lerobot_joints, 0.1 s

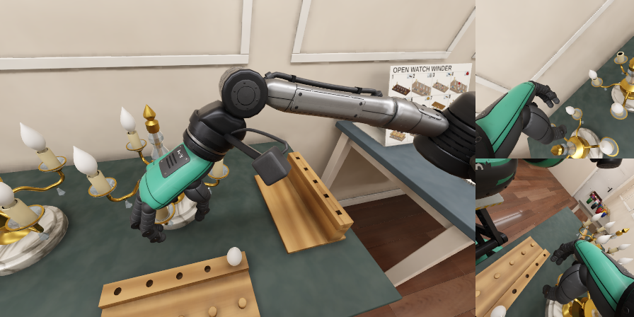R joints 100 43 -80 124 109 -64 -24, 334 17 240, 2 1 -100, -22 98 0, 49, tips 14 15 124, 23 78 125, 7 79 126, -10 41 66, -21 39 60. L joints 123 61 -74 86 91 -92 14, 536 326 463, 0 0 -100, -98 21 0, 43, tips 15 -18 124, 24 -76 125, 6 -76 125, -10 -40 66, -21 -39 59. Torso joints 220. Base. Head -14 32. Camera 155 -22 518, 73 -21 -65, -24 -97 4
{"right_j1.pos": 99.6, "right_j2.pos": 42.9, "right_j3.pos": -80.0, "right_j4.pos": 123.6, "right_j5.pos": 109.3, "right_j6.pos": -63.5, "right_j7.pos": -24.1, "right_grip.pos": 51, "right_thumb_x.pos": 14.5, "right_thumb_y.pos": 15.0, "right_thumb_z.pos": 124.0, "right_index_x.pos": 23.2, "right_index_y.pos": 78.5, "right_index_z.pos": 125.5, "right_middle_x.pos": 6.6, "right_middle_y.pos": 79.3, "right_middle_z.pos": 125.6, "right_ring_x.pos": -9.7, "right_ring_y.pos": 40.5, "right_ring_z.pos": 66.2, "right_little_x.pos": -21.5, "right_little_y.pos": 39.0, "right_little_z.pos": 59.5, "left_j1.pos": 123.2, "left_j2.pos": 61.4, "left_j3.pos": -73.8, "left_j4.pos": 85.6, "left_j5.pos": 90.5, "left_j6.pos": -92.1, "left_j7.pos": 14.1, "left_grip.pos": 45, "left_thumb_x.pos": 15.1, "left_thumb_y.pos": -17.6, "left_thumb_z.pos": 124.4, "left_index_x.pos": 23.9, "left_index_y.pos": -75.9, "left_index_z.pos": 125.2, "left_middle_x.pos": 6.0, "left_middle_y.pos": -76.3, "left_middle_z.pos": 125.1, "left_ring_x.pos": -9.8, "left_ring_y.pos": -40.4, "left_ring_z.pos": 65.9, "left_little_x.pos": -21.0, "left_little_y.pos": -39.4, "left_little_z.pos": 59.3, "t1.pos": 219.6, "forward.pos": 0.0, "left.pos": 0.0, "turn_left.pos": 0.0, "pan.pos": -14.3, "tilt.pos": 31.9}

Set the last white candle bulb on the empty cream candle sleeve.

{"right_j1.pos": 92.7, "right_j2.pos": 47.9, "right_j3.pos": -81.9, "right_j4.pos": 124.4, "right_j5.pos": 112.2, "right_j6.pos": -66.3, "right_j7.pos": -42.8, "right_grip.pos": 51, "right_thumb_x.pos": 14.0, "right_thumb_y.pos": 14.7, "right_thumb_z.pos": 124.0, "right_index_x.pos": 23.1, "right_index_y.pos": 79.2, "right_index_z.pos": 125.4, "right_middle_x.pos": 6.6, "right_middle_y.pos": 79.1, "right_middle_z.pos": 125.6, "right_ring_x.pos": -9.7, "right_ring_y.pos": 40.6, "right_ring_z.pos": 66.4, "right_little_x.pos": -21.3, "right_little_y.pos": 39.1, "right_little_z.pos": 59.6, "left_j1.pos": 123.2, "left_j2.pos": 61.4, "left_j3.pos": -73.8, "left_j4.pos": 85.5, "left_j5.pos": 90.5, "left_j6.pos": -92.1, "left_j7.pos": 14.1, "left_grip.pos": 45, "left_thumb_x.pos": 15.1, "left_thumb_y.pos": -17.8, "left_thumb_z.pos": 124.4, "left_index_x.pos": 23.8, "left_index_y.pos": -75.5, "left_index_z.pos": 125.1, "left_middle_x.pos": 5.6, "left_middle_y.pos": -76.4, "left_middle_z.pos": 125.1, "left_ring_x.pos": -9.9, "left_ring_y.pos": -40.4, "left_ring_z.pos": 65.7, "left_little_x.pos": -21.6, "left_little_y.pos": -39.3, "left_little_z.pos": 59.4, "t1.pos": 219.2, "forward.pos": -0.1, "left.pos": -0.1, "turn_left.pos": 0.0, "pan.pos": -14.3, "tilt.pos": 31.9}
